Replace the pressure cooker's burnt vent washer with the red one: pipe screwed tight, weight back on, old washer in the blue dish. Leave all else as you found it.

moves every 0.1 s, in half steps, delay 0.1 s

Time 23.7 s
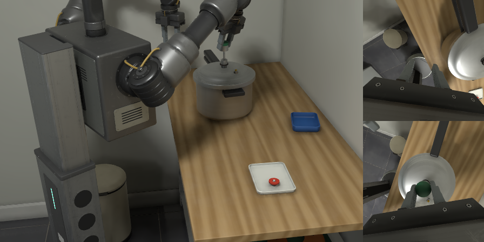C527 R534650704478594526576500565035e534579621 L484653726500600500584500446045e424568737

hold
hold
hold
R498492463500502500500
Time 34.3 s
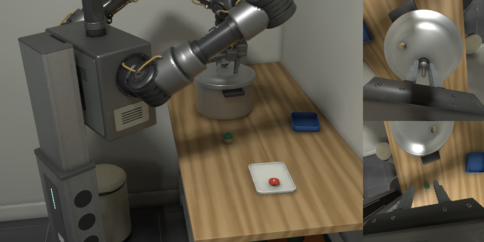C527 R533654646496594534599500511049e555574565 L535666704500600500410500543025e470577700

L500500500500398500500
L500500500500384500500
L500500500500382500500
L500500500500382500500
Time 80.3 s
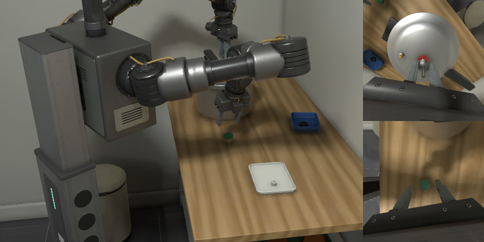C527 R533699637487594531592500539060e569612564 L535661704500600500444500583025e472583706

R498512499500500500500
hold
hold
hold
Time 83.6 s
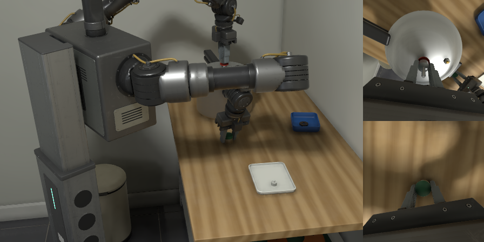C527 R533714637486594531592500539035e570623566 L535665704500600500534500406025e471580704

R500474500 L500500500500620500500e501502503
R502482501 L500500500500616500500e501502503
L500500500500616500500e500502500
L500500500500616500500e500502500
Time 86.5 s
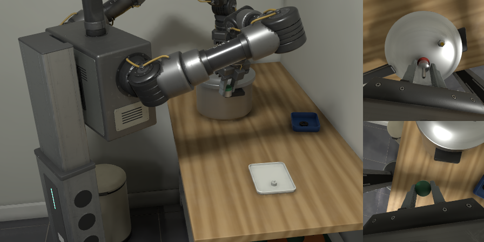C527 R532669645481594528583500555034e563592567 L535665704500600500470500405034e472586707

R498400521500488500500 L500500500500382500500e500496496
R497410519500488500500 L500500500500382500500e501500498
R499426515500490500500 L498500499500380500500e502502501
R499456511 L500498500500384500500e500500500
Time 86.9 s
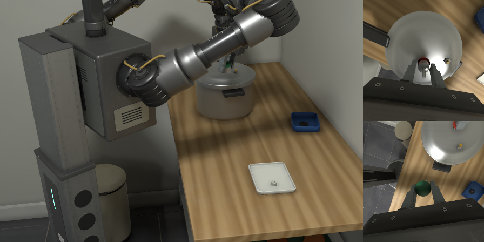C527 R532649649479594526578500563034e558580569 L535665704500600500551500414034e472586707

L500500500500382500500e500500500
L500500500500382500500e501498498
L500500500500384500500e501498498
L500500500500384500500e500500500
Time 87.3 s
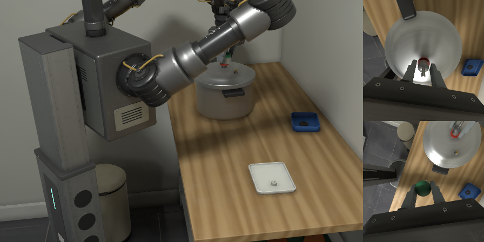C527 R532643651478594526576500565035e556577570 L535665704500600500598500478034e472586707

L498498499500384500500e500500500
L498500499500382500500e500500500
L500500500500380500500e500502500
L500500500500382500500e502504501
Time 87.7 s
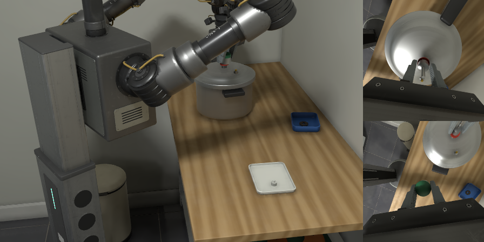C527 R532644651478594526576500564035e556577570 L535665704500600500583500556034e472585707

L500500500500382500500e500502500
L498500499498382499500e498494499
L498500499498380499500e498496499
R498498499 L498498499500382500500
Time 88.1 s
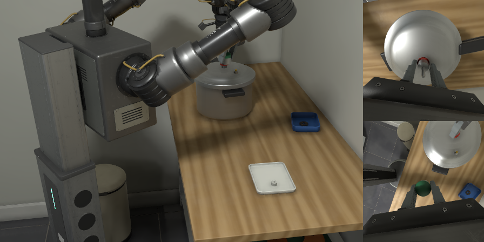C527 R532644651478594526576500564035e556577570 L535665704500600500515500599034e472585707

L500498500500390500500e504514504
L500500500500428500500
hold
L500500500500494500500
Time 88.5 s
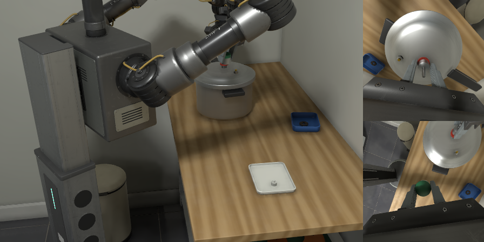C527 R532644651478594526576500564035e556577569 L535665704500600500447500585034e473587707

L500498500500500500466
hold
hold
hold
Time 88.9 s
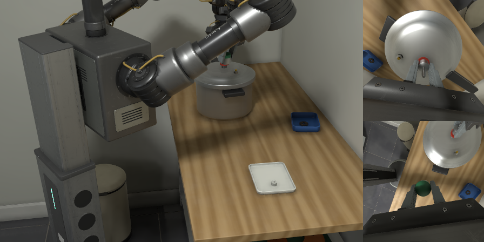C527 R532644651478594526576500564035e556577569 L535665704500600500445500583026e473587707

L500500500500508500500
L500500500500546500500
L500500500500588500500
L500500500500610500500
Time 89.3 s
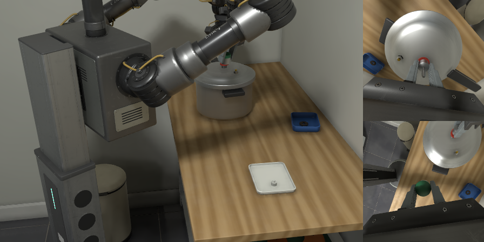C527 R532644651478594526576500564035e556577569 L535665704500600500455500589025e473587707

L500500500500616500500e490472488
L500500500500618500500
L499500502500618500500
L499500502500616500500e495488493
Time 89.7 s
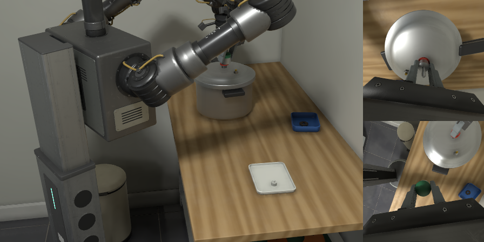C527 R532643651478594526576500564035e556577570 L535665704500600500533500595025e472582705

L499500502500618500500e498496499
L499500502500618500500e500500500
L499500502500620500500e500500500
L499500502500620500500e500502500
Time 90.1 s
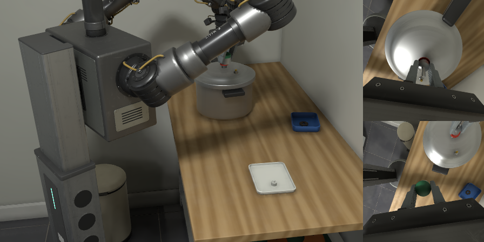C527 R532643651478594526576500564035e556577569 L535665704500600500591500541025e471580704

L499500502500618500500e500500500
L501500503500618500500e502502501
L501500503500618500500e500500500
L501500503500618500500e500500500
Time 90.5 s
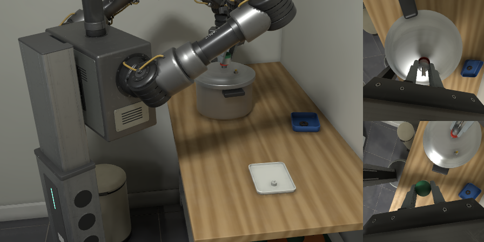C527 R532643651478594526576500564035e556577569 L535665703500600500592500461025e471580704

L501500503500618500500e498498499
L502500501500620500500e500502500
L502500501501620498500e502502501
L502500501501618498500e500500500
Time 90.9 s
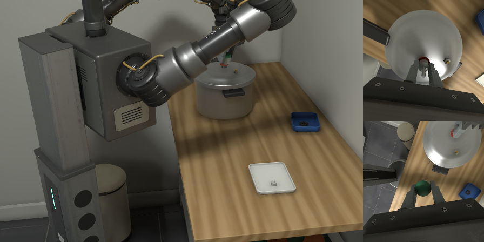C527 R532644651478594526576500564035e556577570 L535665704500600500534500406025e471580704

L502500501500618500500e500500500
L502500501500618500500e500500500
L502500501500616500500e499502502
L502500501500618500500e498500499
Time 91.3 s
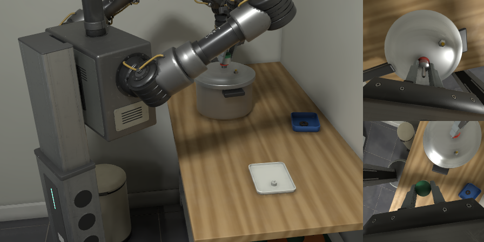C527 R532643651478594526576500565035e556577570 L535665704500600500454500411025e471580704

L502500501500618500500e498498499
L500500500500618500500e498498499
L500500500500618500500
L501500498500618500500
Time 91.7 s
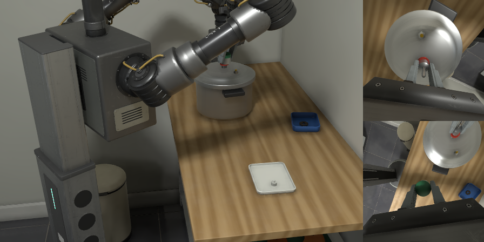C527 R532644651478594526576500564035e556577569 L535665704500600500404500473025e471580704

L501500498500612500500
L500500500500574500500
hold
hold
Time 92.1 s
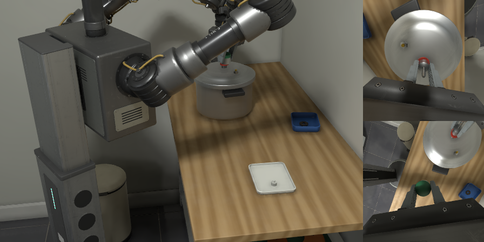C527 R532644651478594526576500564035e556577569 L535665704500600500409500543025e470577701

hold
L500500500500500500510
L500500500500500500509
hold
hold
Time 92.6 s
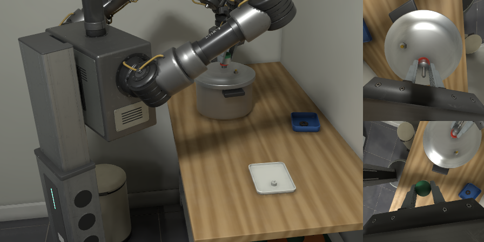C527 R532644651478594526576500564035e556577569 L535665704500600500410500545034e470577701

L500500500500492500500
L498500499500454500500
L498500499500412500500
L500500500500390500500
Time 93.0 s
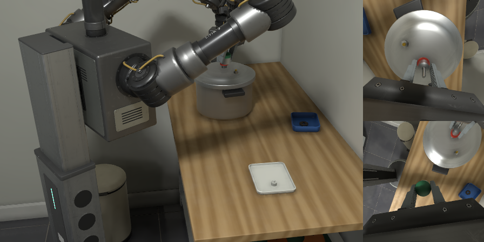C527 R532644651478594526576500564035e556577569 L535665704500600500403500526034e470577701

L500500500500382500500
L500500500500382500500
L500500500500382500500
L500500500500382500500
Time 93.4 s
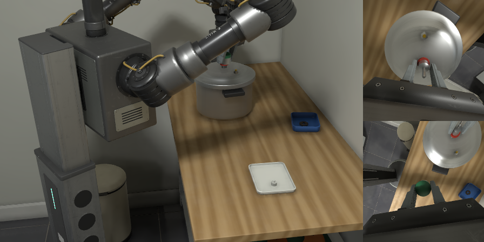C527 R532644651478594526576500564035e556577569 L535665704500600500415500448034e471582705

L498500499500382500500
L498500499500382500500e503512508
L500500500500382500500e501502503
L500498500500384500500e499496497
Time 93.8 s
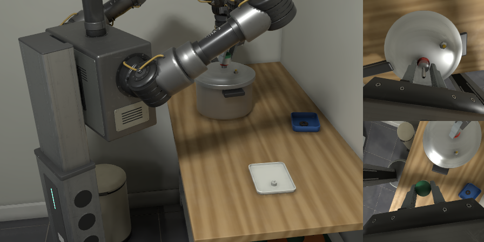C527 R532644651478594526576500564035e556577569 L535665704500600500481500402034e473586707

L498498499500382500500e501498498
L498500499500382500500e500498500
L500500500500382500500e500500500
L499500502500382500500e500500500
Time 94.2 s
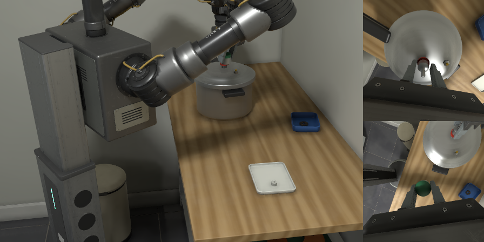C527 R532644651478594526576500564035e556577569 L535665704500600500559500419034e472586707

L499500502500382500500e500502500
L500498500500384500500e501500498
L500498500500382500500e501498498
L498500499500382500500e501498498
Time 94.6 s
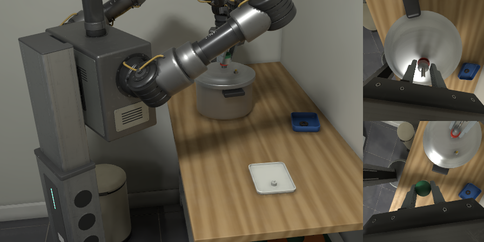C527 R532644651478594526576500564035e556577569 L535665704500600500599500488034e472586707

L498500499500382500500e500500500
L498500499500380500500e502502501
L500498500500382500500e500500500
L500500500500382500500e500500500
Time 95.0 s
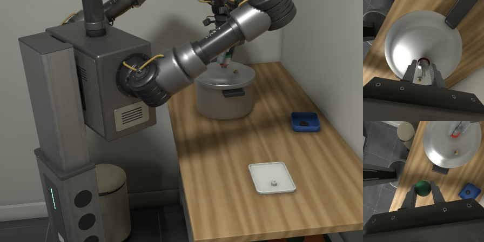C527 R532644651478594526576500564035e556577569 L535665704500600500576500565034e472586707

L500500500500382500500e500502500
L500500500498382499500e500500500
L498500499498382499500e500498500
L498500499500382500500e500500500
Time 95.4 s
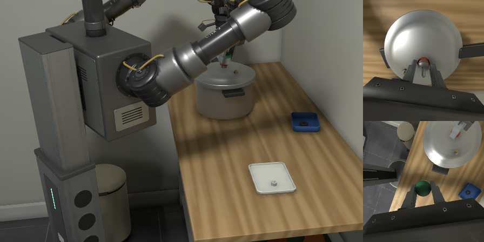C527 R532644651478594526576500564035e556577569 L535665704500600500504500600034e473586707

L500498500500390500500
L500500500500426500500e504506502
hold
hold
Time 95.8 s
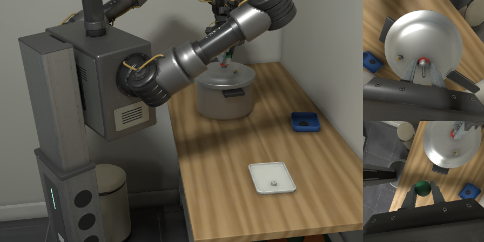C527 R532644651478594526576500564035e556577569 L535665704500600500445500584034e473587707

L498500499500500500466
hold
hold
hold
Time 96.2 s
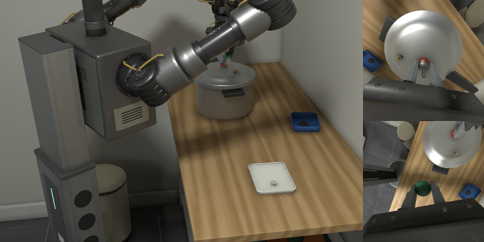C527 R532644651478594526576500564035e556577570 L535665704500600500445500583026e473587707

L500498500498508499500
L500500500498546499500
L500500500500588500500
L500500500500612500500
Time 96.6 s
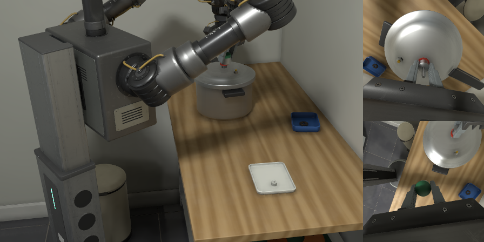C527 R532644651478594526576500564035e556577570 L535665704500600500463500593025e473586707

L500500500500618500500e492474485
L500500500500616500500
L500500500500616500500e494484490
L500500500500618500500e497494496
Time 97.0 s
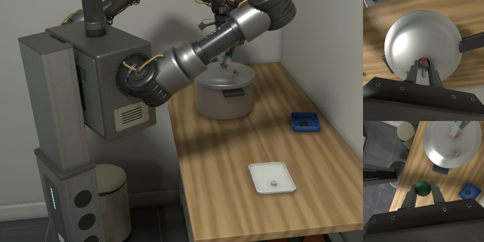C527 R532644651478594526576500564035e556577569 L535665704500600500542500591025e471581705

L500500500500618500500e500500500
L500500500500620500500e500500500
L500500500500618500500e500500500
L500500500500618500500e498498499
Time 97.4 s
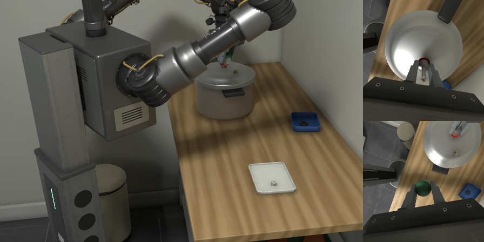C527 R532644651478594526576500564035e556577569 L535665704500600500595500531025e471581704

L500500500500618500500e500500500
L500500500500618500500e500500500
L500500500500618500500e500500500
L500500500500618500500e500502500
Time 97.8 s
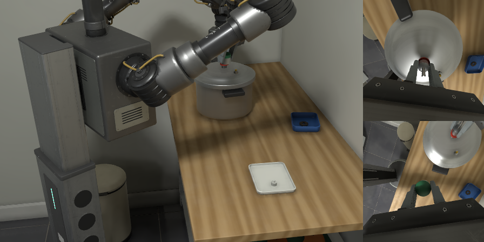C527 R532644651478594526576500564035e556577570 L535665704500600500588500452025e471580704

L500500500500618500500e500500500
L500500500500618500500e499502502
L500500500500618500500e500500500
L500500500500618500500e500500500
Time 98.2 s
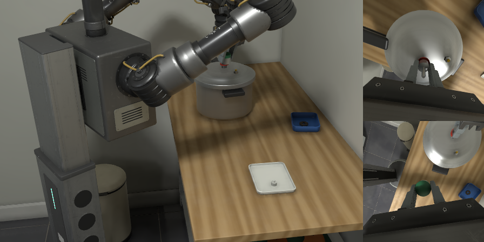C527 R532644651478594526576500564035e556577569 L535666704500600500525500403025e471581704

L500500500500620500500e498498499
L500500500500618500500e500500500
L500500500500620500500e499502502
L500500500500618500500e499500502
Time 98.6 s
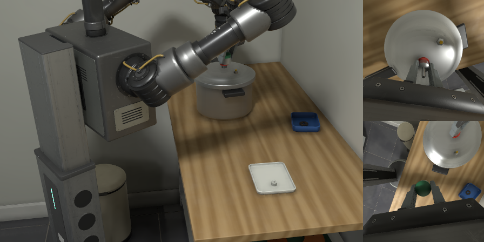C527 R532644651478594526576500564035e556577569 L535666704500600500446500416025e471580704

L500500500500618500500e498498499
L500500500500618500500e499496497
L500500500500620500500
L500500500500618500500
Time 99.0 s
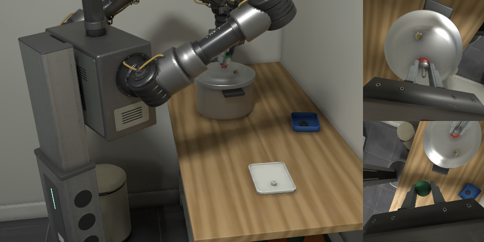C527 R532644651478594526576500564035e556577569 L535666704500600500401500483025e471580704

L500500500500610500500
L500500500500572500500
L500500500500530500500
hold
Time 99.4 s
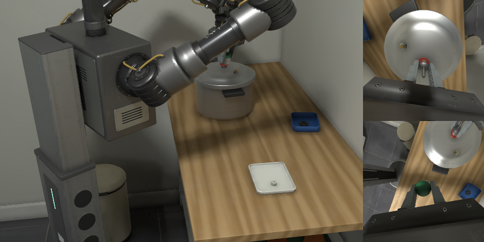C527 R532644651478594526576500564035e556577570 L535666704500600500410500544025e470577701

hold
L500500500500498500510
L500500500500498500509
hold
hold
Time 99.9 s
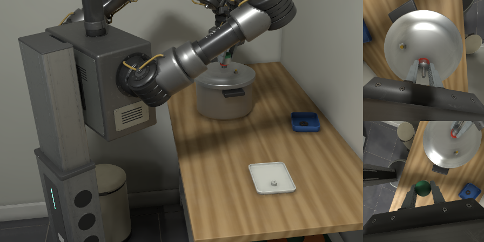C527 R532644651478594526576500564035e556577570 L535666704500600500410500545028e470577701

L500500500500492500500
L500500500500454500500
L500500500500412500500
L500500500500390500500
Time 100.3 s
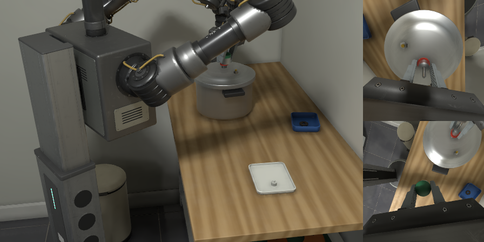C527 R532644651478594526576500564035e556577569 L535666704500600500406500533034e470577701

L500500500500384500500
L498498499500382500500
L498500499500382500500
L500500500500384500500
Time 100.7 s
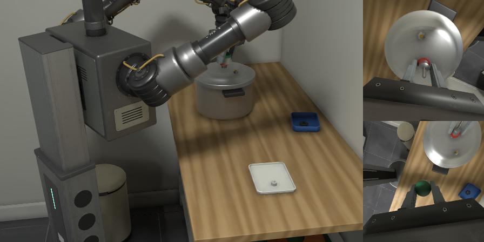C527 R532644651478594526576500564035e556577569 L535666704500600500410500456034e472582705

L500500500500382500500
L500500500500382500500e503516508
L498500499500382500500e501504503
L498500499500384500500e500500500
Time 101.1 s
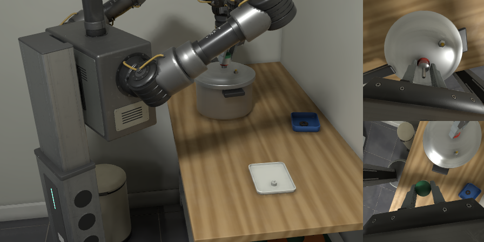C527 R532644651478594526576500564035e556577569 L535666704500600500471500404034e473586707

L498498499500382500500e499496497
L499500502500382500500e501498498
L499500502500382500500e503500499
L500500500500380500500e500500500
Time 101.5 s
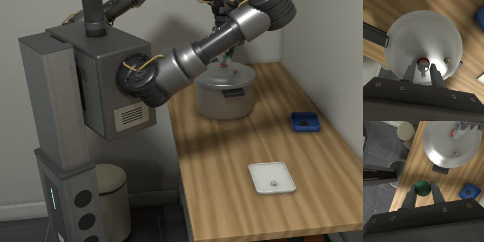C527 R532644651478594526576500564035e556577569 L535666704500600500549500413034e472586707

L500500500500382500500e501500498
L498498499500382500500e502502501
L498498499500382500500e502502501
L500500500500382500500e500500500
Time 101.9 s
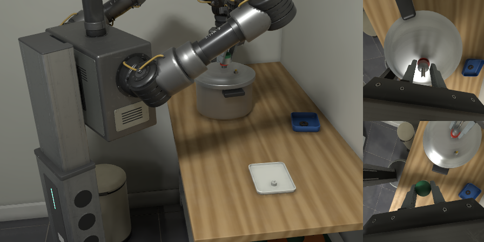C527 R532644651478594526576500564035e556577569 L535666704500600500597500478034e472586707

L500500500500382500500e499498497
L500500500500380500500e499498497
L498500499500382500500e500500500
L498500499500382500500e500500500
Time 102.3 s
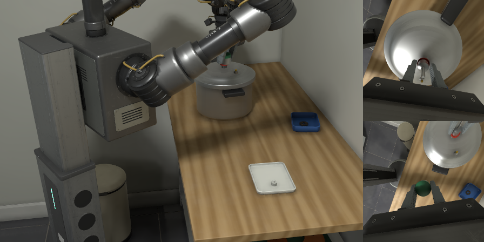C527 R532644651478594526576500564035e556577569 L535666704500600500583500556034e473586707

L500500500498382499500e500498500
L500500500498382499500e500500500
L500498500500384500500e502504501
L498498499500382500500e502502501
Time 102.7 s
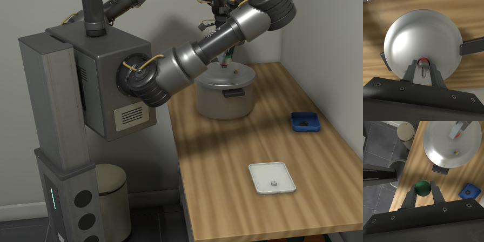C527 R532644651478594526576500564035e556577569 L535666704500600500515500599034e472586707

L500500500500388500500
L498500499500428500500
L500500500500470500500
hold
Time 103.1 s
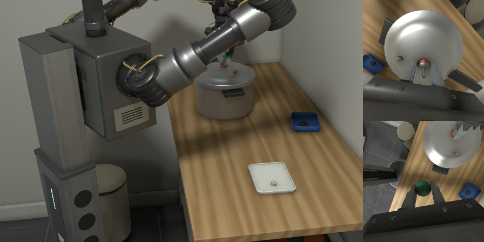C527 R532644651478594526576500564035e556577569 L535666704500600500447500585034e473588708

L500500500500500500466
L498500499
hold
hold
